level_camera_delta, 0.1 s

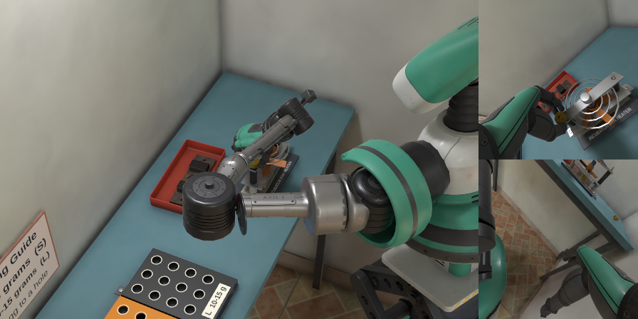R 465 1430 1322, 0 100 0, -99 0 17, 96, tips 15 -12 123, 21 106 124, 4 106 125, -12 107 122, -28 104 102. L 35 1207 1231, 0 100 1, 86 1 -51, 21, tips 14 -28 125, 24 -64 125, 7 -65 126, -10 -40 66, -22 -39 59. Base. Camera 2123, 0 70 71, 100 0 0

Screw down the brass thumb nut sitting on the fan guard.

R500500499t500500500m500500500r500500500l500500500 L500500499499531500485t500500499i500502500m499500500r500500500l501500499 B500500500
